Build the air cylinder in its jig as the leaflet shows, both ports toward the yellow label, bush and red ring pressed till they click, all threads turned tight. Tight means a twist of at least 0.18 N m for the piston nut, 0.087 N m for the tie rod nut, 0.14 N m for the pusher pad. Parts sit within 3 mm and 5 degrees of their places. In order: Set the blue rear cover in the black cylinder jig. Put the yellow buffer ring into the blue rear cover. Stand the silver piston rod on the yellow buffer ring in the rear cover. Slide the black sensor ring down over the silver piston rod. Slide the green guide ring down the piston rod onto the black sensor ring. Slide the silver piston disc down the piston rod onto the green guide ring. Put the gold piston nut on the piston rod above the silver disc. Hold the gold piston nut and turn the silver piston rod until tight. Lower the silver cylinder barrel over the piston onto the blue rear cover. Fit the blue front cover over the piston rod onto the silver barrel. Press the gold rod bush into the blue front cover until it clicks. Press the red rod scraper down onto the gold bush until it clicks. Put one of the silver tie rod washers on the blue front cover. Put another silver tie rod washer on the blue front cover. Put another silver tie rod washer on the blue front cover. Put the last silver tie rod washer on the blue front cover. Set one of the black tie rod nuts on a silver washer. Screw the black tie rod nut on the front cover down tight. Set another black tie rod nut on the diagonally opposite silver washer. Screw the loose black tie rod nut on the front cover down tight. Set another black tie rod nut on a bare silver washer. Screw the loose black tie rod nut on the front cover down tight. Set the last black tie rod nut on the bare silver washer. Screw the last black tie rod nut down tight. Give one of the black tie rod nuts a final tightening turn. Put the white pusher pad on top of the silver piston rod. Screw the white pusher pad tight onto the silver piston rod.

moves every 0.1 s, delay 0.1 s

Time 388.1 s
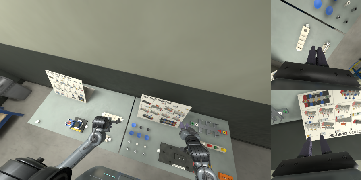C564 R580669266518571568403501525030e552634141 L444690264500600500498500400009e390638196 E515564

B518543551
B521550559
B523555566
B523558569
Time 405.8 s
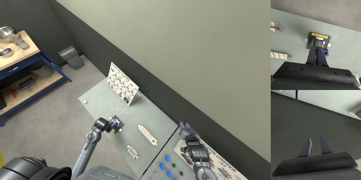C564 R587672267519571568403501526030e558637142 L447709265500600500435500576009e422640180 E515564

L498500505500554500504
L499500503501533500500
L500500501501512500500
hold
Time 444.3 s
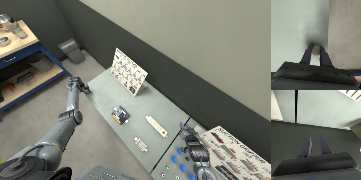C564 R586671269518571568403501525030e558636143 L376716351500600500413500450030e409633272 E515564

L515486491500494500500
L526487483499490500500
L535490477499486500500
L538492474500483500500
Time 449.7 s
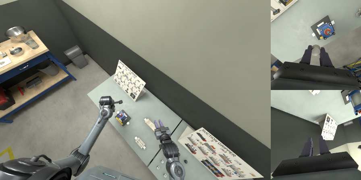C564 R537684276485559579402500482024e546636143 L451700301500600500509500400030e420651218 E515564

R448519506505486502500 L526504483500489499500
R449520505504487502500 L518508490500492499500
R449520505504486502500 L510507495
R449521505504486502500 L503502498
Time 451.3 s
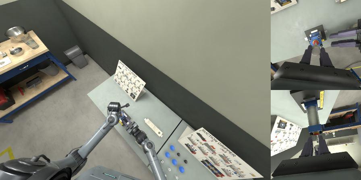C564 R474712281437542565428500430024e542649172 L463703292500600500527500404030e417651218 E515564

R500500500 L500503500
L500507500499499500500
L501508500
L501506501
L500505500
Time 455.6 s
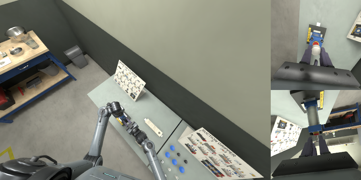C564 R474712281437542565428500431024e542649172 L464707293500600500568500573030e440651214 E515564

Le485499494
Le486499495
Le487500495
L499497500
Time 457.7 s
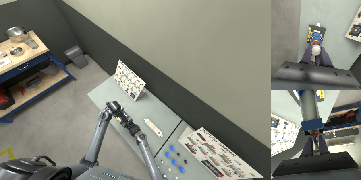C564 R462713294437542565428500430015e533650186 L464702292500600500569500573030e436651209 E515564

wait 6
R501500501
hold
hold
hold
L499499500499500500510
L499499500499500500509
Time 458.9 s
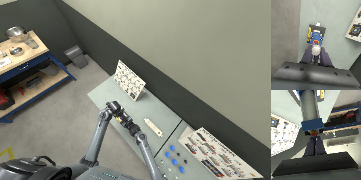C564 R462713294437542565428500430011e533650186 L464702292500600500568500573030e436651209 E515564

L500499500500500500500
hold
L500500500
hold
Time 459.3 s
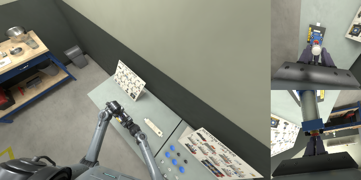C564 R462713294437542565428500430011e533650186 L464702292500600500568500573039e436651209 E515564

L500500500500492500500
L500500500500472500500
L500500500500456500500
L501500500500451500500
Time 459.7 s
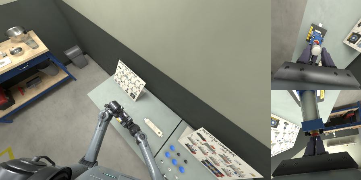C564 R462713294437542565428500430011e533650186 L463702292500600500545500589039e435651209 E515564

L500500501500450500500
L500500501500449500500
L500500501500450500500
L500499500500450500500
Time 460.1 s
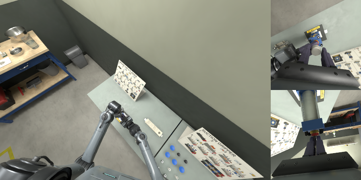C564 R462713294437542565428500430011e533650186 L464702292500600500470500595039e429651209 E515564

L500499500500450500500
L500500500500450500500
L501500501500450500500
L500500501500450500500
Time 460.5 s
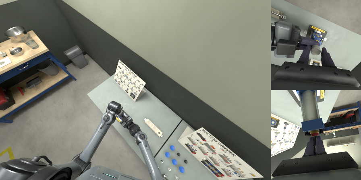C564 R462713294437542565428500430011e533650186 L463702292500600500412500548039e425651211 E515564

L500500500500449500500
L500500500500450500500
L500500500500450500500
L500500500500450500500
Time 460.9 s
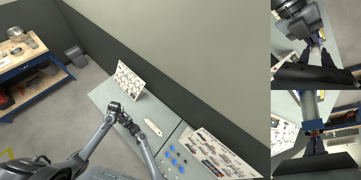C564 R462713294437542565428500430011e533650186 L464702293500600500404500473039e421651214 E515564

L501500500500450500500e490500514
L500500500500450500500
L500500500500450500500
L500500500500450500500
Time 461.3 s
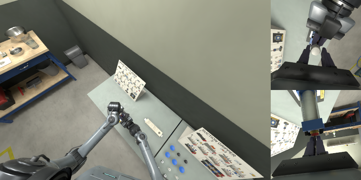C564 R462713294437542565428500430011e533650186 L463702292500600500450500413039e417651219 E515564

L500500501500450500500
L500500501500450500500
L500500500500450500500
L500500500500449500500
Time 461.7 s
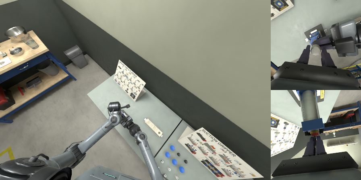C564 R462713294437542565428500430011e533650186 L463702293500600500525500403039e414650225 E515564

L500500500500457500500
L500500500499478500500
L501500500499494500500
hold
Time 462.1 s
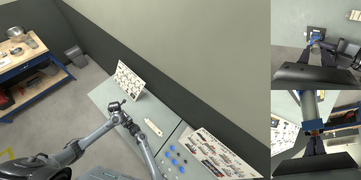C564 R462713294437542565428500430011e533650186 L463702292500600500568500427039e412650230 E515564

L500500501500501500482
hold
hold
hold
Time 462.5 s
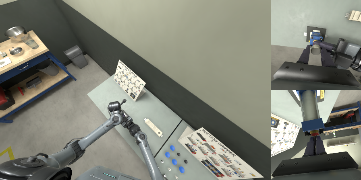C564 R462713294437542565428500430011e533650186 L464702293500600500568500426039e412650230 E515564

hold
hold
L500499500500508500500
L500499500500529500500
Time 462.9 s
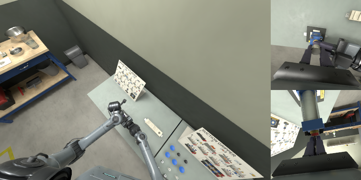C564 R462713294437542565428500430011e533650186 L464702293500600499566500425030e412650230 E515564

L500500500500546500500
L500500500500551500500
L500500500500552500500
L500500500500553500500
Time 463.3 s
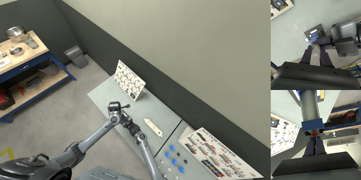C564 R462713294437542565428500430011e533650186 L464702293500600500505500400030e414650225 E515564

L500500500500553499500
L500499500500552499500
L500499500500552500500
L500500500500552500500
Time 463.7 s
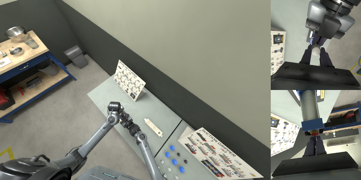C564 R462713294437542565428500430011e533650186 L464702293500600500432500427030e417651219 E515564

L500500499500552500500
L500499499500553500500
L500499500500553500500
L500500500499552500500
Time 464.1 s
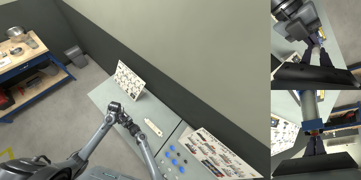C564 R462713294437542565428500430011e533650186 L464702293500600501400500499030e420651214 E515564

L500500500499552500500
L499499499500552500500
L499499499500552500500
L500499500499552500500
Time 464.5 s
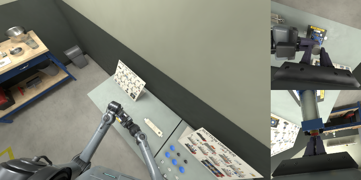C564 R462712294437542565428500430011e533650186 L464702293500600501430499571030e424651211 E515564

L500500500499552500500
L500499500500553500500
L499499499500553500500
L499499500500552500500
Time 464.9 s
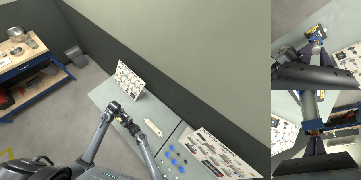C564 R462712294437542565428500430011e533650186 L464702293500600501503499600030e430651209 E515564

L500499500499552500500
L500499500500552501500
L500499500500552501500
L499500500499552500500
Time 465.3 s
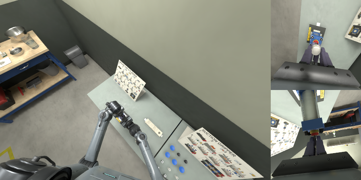C564 R462712294437542565428500430011e533650186 L464702292500600501574500567030e435651209 E515564

L499499500499553500500
L499499500500553500500
L500499500500544500500
L500499500500523500500
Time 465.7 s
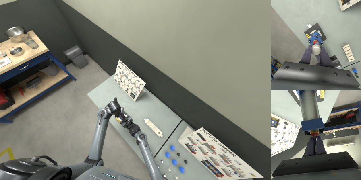C564 R462712294437542565428500430011e533650186 L464702292500600500600500495030e442651211 E515564

hold
hold
L500499500500500500510
L500499500500500500509
hold
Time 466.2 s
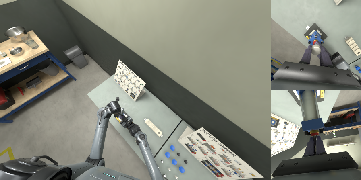C564 R462712294437542565428500430011e533650186 L464702292500600500598500482030e444650211 E515564

hold
L500500500500498500500
L500500501500481500500
L500500501500461500500
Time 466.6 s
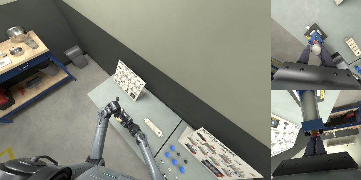C564 R462713294437542565428500430011e533650186 L464702292500600500599500487039e444650211 E515564

L500500500500450500500
L500500500500448500500
L500500500500448500500
L501500500500448500500
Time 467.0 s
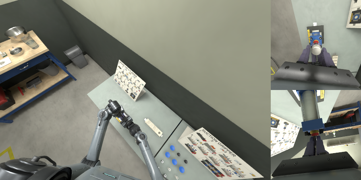C564 R462713294437542565428500430011e533650186 L463702293500600500581500558039e438651210 E515564

L501500500500448500500
L500500500500447500500
L499500500500447500500
L500500500500448500500
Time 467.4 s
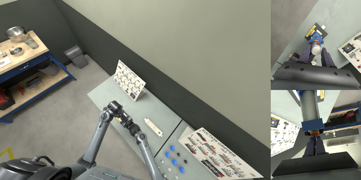C564 R462713294437542565428500430011e533650186 L464702292500600500514500599039e432651209 E515564

L500500501500448500500
L500500501500448500500
L500499501500448500500
L501499500500448500500
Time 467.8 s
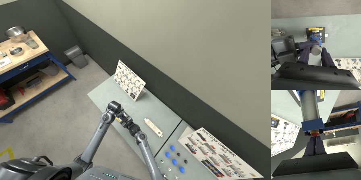C564 R462713294437542565428500430011e533650186 L463702292500600500439500579039e427651210 E515564

L501500500500448500500
L500500500500447500500
L500500500500447500500
L500500500500448500500
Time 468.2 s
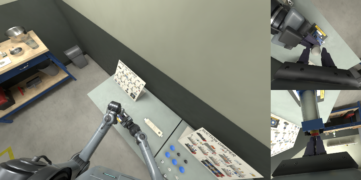C564 R462713294437542565428500430011e533650186 L464702292500600500401500510039e422651212 E515564

L500500500500448500500
L500500501500448500500
L500500501500448500500
L500500500500448500500
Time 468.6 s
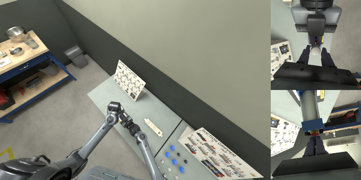C564 R462713294437542565428500430011e533650186 L464702293500600500424500436039e419651216 E515564

L500500500500448500500
L500500500500448500500
L500500500500448500500
L500500500500448500500e493498519
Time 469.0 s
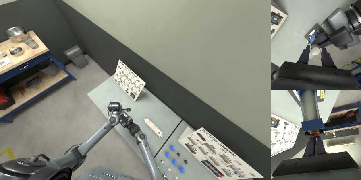C564 R462713294437542565428500430011e533650186 L464702292500600500493500400039e415651221 E515564

L500500500499448500500
L500500501500449500500
L500500500500466500500
L500500500500487500500
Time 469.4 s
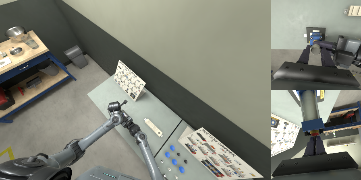C564 R462713294437542565428500430011e533650186 L464702292500600500564500423039e413650229 E515564

hold
L500500500500500500482
hold
hold
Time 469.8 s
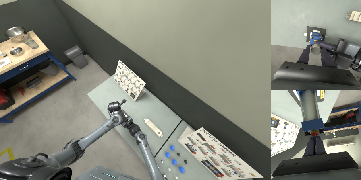C564 R462713294437542565428500430011e533650186 L464702292500600500568500427039e412650230 E515564

hold
L500500501500502500500
L500500501500518500500
L500500500500539500500
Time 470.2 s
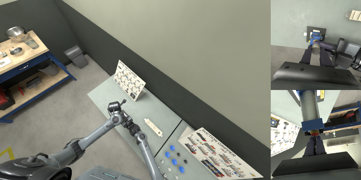C564 R462713294437542565428500430011e533650186 L463702292500600500564500423030e412650230 E515564

L500500500500550500500
L501500500500553500500
L501500500500553500500
L500500500500552500500
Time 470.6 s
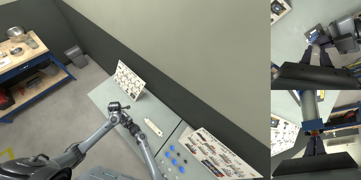C564 R462713294437542565428500430011e533650186 L463702293500600500495500400030e414651224 E515564

L500500500500552500500
L500500499500553500500
L500499499500553500500
L500500499500552500500
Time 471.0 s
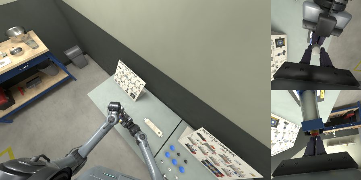C564 R462713294437542565428500430011e533650186 L463702293500600500424500435030e417651218 E515564

L500500500499552500500
L500500499500553500500
L500499499500552500500
L500500499500552500500
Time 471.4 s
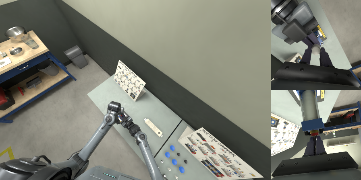C564 R462713294437542565428501430011e533650186 L464702293500600501400500509030e421651214 E515564

L500500499499552500500
L499500499499552500500
L499499499500553500500
L499499499500553500500
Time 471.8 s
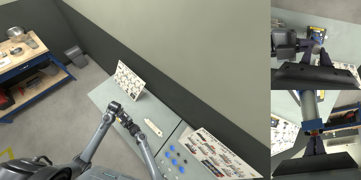C564 R462713294437543565428501430011e533650186 L464702293500600500437500578030e425651211 E515564

L499500500500552500500
L499500500499552501500
L499499500500552501500
L499499500500552500500
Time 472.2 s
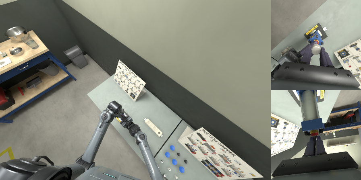C564 R462713294437543565428500430011e533650186 L464702293500600500513500599030e430651209 E515564

L499499500500553500500
L499499501500553500500
L499499501499552500500
L499499501500552501500
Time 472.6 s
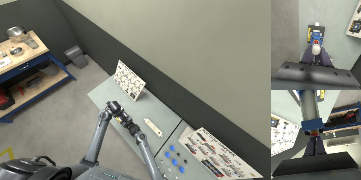C564 R462713294437543565428500430011e533650186 L464702292501600500581500559030e436651209 E515564

L500499501500552500500
L500499501500551500500
L500499501500535500500
L499499501500513500500
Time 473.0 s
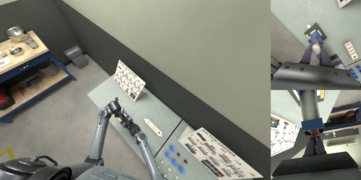C564 R462713294437542565428500430011e533650186 L464702292500600500599500488030e443651211 E515564

L500499501
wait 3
L500499501500500500510
L500499501500500500509
hold
hold
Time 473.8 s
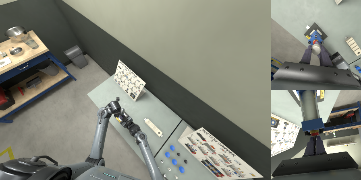C564 R462713294437543565428500430011e533650186 L464702292500600499598500482030e444650212 E515564

hold
hold
L500500499500491500500
L500500500500471500500
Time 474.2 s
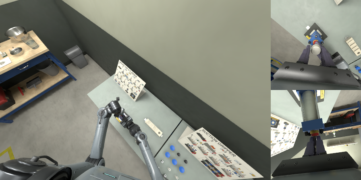C564 R462713294437542565428500430011e533650186 L464702293500600500598500482039e444650212 E515564

L500501500500454500500
L500500500500448500500
L500500499500448500500
L500500500500448500500
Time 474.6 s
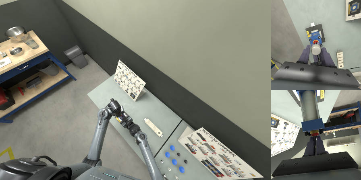C564 R462713294437542565428500430011e533650186 L464702293500600500591500541039e439651210 E515564

L500500500500448500500
L500500500500448500500
L500500500500448500500
L500500501500448500500
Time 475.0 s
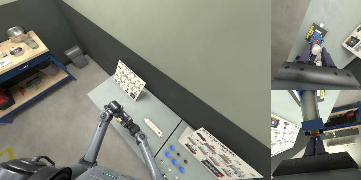C564 R462713294437542565428500430011e533650186 L464702292500600500534500594039e433651209 E515564

L500500501500448500500
L500500500500447501500
L500500500500447501500
L500500501500448500500
